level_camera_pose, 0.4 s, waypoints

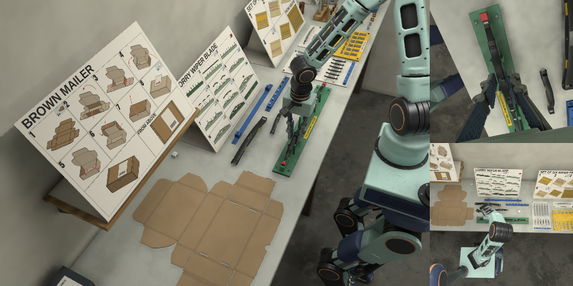R 218 1000 955, 0 100 0, -88 0 47, 22. Base. Camera 1926, -5 73 68, 100 7 0
R554750489500600500412500547022 B500500500

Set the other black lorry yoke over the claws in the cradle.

R553744494500600501411500546022
